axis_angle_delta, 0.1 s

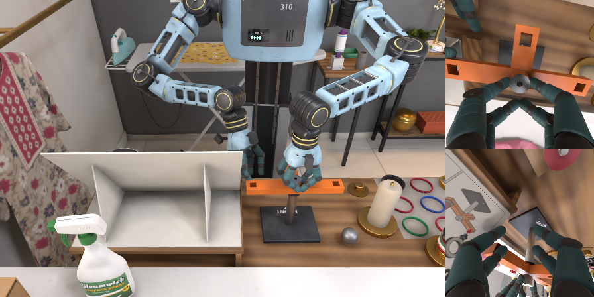R 460 -44 153, 38 28 -88, -84 51 -20, 42, tips 19 -29 131, 19 29 131, -19 29 131, -19 -29 131. L 523 82 188, 0 0 -100, -26 97 0, 24, tips 19 20 131, 19 -20 131, -19 -6 126, -19 6 126. Base. Camera 1148 -25 780, -78 -11 -61, -12 99 -2

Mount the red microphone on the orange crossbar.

right gripper: 4.1; thumb: 0.0 0.0 0.0; index: 0.0 0.0 0.0; middle: 0.0 0.0 0.0; ring: 0.0 -0.1 0.0
left position: 0.0 -0.8 0.0; rotation: 0.00 0.00 -1.00 25.0; gripper: 1.0; thumb: 0.0 -0.6 -0.1; index: 0.0 1.0 -0.3; middle: 0.0 -0.7 0.3; ring: 0.0 0.7 0.3
